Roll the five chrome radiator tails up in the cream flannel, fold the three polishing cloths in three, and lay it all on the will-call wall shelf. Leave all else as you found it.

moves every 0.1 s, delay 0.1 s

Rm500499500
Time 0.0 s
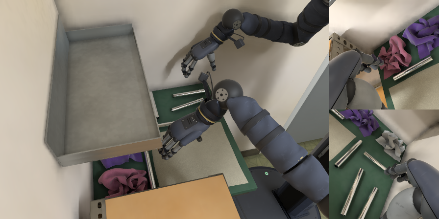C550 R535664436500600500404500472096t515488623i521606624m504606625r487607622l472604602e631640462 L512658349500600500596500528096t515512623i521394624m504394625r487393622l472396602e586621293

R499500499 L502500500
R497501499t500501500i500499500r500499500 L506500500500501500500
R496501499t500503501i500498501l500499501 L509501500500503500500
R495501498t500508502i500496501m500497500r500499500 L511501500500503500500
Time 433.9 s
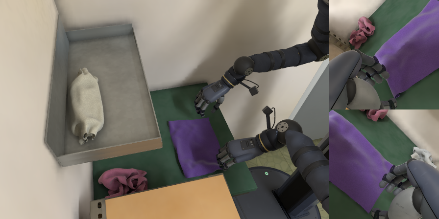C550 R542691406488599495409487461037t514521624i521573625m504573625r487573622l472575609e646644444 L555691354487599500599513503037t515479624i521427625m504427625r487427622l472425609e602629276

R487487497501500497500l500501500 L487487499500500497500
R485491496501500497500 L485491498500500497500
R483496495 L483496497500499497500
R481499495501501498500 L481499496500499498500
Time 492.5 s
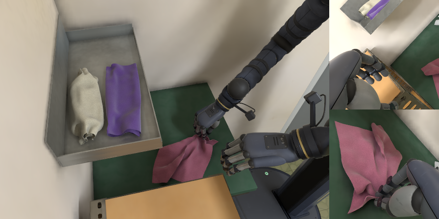C550 R537698383492600496411492456000t516539625i521551626m507550627r487547621l473549609e616645456 L544633320476597503596525489047t515484624i521423626m504422626r487422622l472420610e608585240

hold
hold
Re508504493
Re518509482
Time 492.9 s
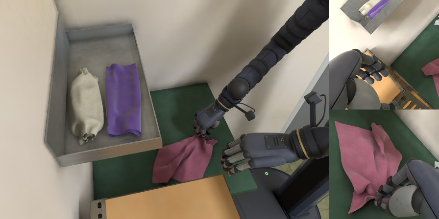C550 R537698383492600497411492456000t516539625i521551626m507550627r487547621l473549609e616645455 L544633320476597503596525489047t515484624i521423626m504422626r487422622l472420610e608585240

Re524510475
Re524510472
Re523509470
Re521507469
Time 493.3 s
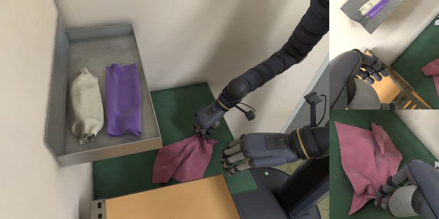C550 R537698383493600496411492456000t516539625i521551626m507550627r487547621l473549609e625649446 L544633320476597503596525489047t515484624i521423626m504422626r487422622l472420610e608585240

R500500501e514504479
Re505502492
hold
hold
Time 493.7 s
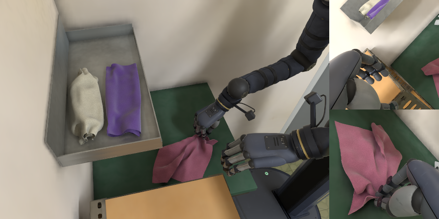C550 R537698383492600496411492456000t516539625i521551626m507550627r487547621l473549609e631651437 L544633320476597503596525489047t515484624i521423626m504422626r487422622l472420610e608585240

hold
R500500501 L500501503
R499500502501500500500e495498508 L501503507499500499500
R499500504501499500500 L501505510499499499500
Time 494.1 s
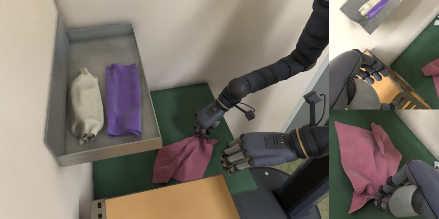C550 R537698383492600497411492456000t516539625i521551626m507550627r487547621l473549609e630651437 L544633321476597503596524488047t515484624i521423626m504422626r487422622l472420610e608585240

R498500506 L501507513500499499500
R498500507501499501500 L502509517500499498500
R497500508 L502509519500499498500
R497500509501499501500 L502510521500499498500
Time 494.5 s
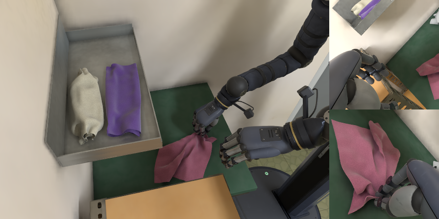C550 R536698386492600498411492454000t516539625i521551626m507550627r487547621l473549609e629650441 L545636327478598502597522490047t515484624i521423626m504422626r487422622l472420610e602588244

R497500509501499501500 L502512522499498497500
R497500510502499501500 L501514522499498497500e480509521
R497501510502498500500 L499515520500499497500e484508520
R497501510501498500500 L497518516500499498500e489511516
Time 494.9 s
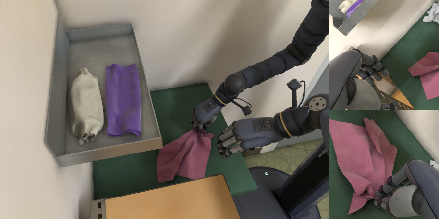C550 R535698390490600500412492453000t516539625i521551626m507550627r487547621l473549609e628649444 L546642337482598501598518492047t515484624i521423626m504422626r487422622l472420610e594593253

R496500509501499501500 L496521513500498498500e491513516
R497500509502499501500 L494523511500498497500
R497500509502499501500 L493523510500499497500
R497500509501499501500 L494523511500499498500
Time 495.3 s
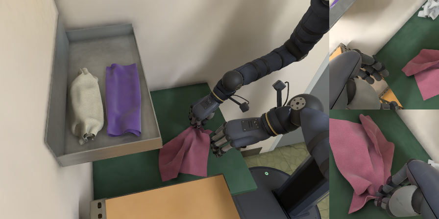C550 R533698394489599502414492450000t516539625i521551626m507550627r487547621l473549609e626648448 L544652343487599500599513494047t515484624i521423626m504422626r487422622l472420610e589598260

R497500510501498501500 L494523511500498498500
R497500510502498501500 L493523510500498497500e495510514
R497500510 L493523509500499498500e495509514
R497501510501499501500 L494524507500499498500e498511512
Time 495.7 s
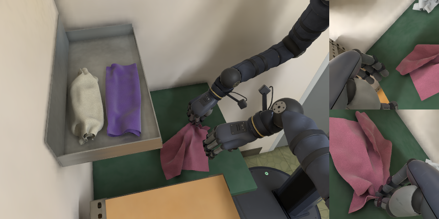C550 R532698398488599504415492448000t516539625i521551626m507550627r487547621l473549609e625646452 L541662347491600500599509497047t515484624i521423626m504422626r487422622l472420610e587603267

R497501509502499501500 L495525505500499498500e500512511
R497500508502499501500 L495523504500499499500e500510509
R498500508501499501500 L495521503500499499500
R498500507501499501500 L496518502
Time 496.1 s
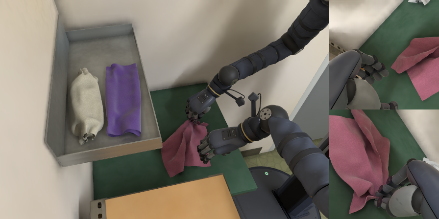C550 R530698402486599506416492447000t516539625i521551626m507550627r487547621l473549609e624645455 L538673349493600500600507498047t515484624i521423626m504422626r487422622l472420610e587608272

R498500506 L497515502500500499500
R498500504 L498511501
R499500503500499500500 L499508501
L500504500
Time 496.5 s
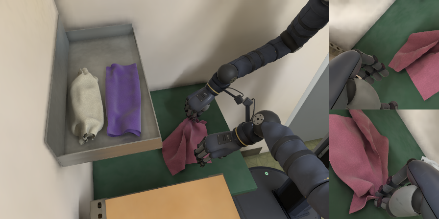C550 R530699405486599507416491446000t516539625i521551626m507550627r487547621l473549609e624644457 L537679350495600499600505498047t515484624i521423626m504422626r487422622l472420610e587611274

L500501500
L500500500
hold
Ri498478490
Rt502529487i499484493m498491495r500503500l499502500
Rt500514495i500494497m498498497r500505500l499505500
R500499500t500497499i501508501m498508499r500512501l500511500
